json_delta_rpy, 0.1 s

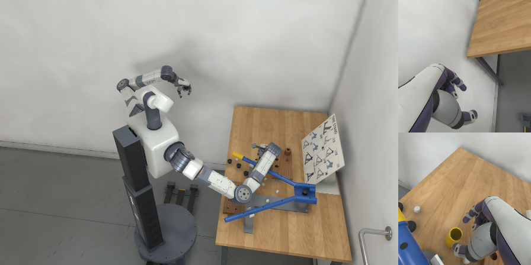R 574 -269 902, -18 18 -97, 70 71 0, 27, tips 15 18 124, 15 76 125, 7 43 74, -10 40 66, -21 39 59. L 441 320 1083, 0 0 -100, -99 15 0, 26, tips 15 -18 125, 15 -75 125, 6 -43 74, -10 -40 66, -21 -39 59. Base. Camera -468 -1176 2425, 40 59 -70, 81 -58 -3

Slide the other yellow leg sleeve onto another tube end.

{"right": {"position": {"x": -0.2, "y": 1.1, "z": -7.0}}}
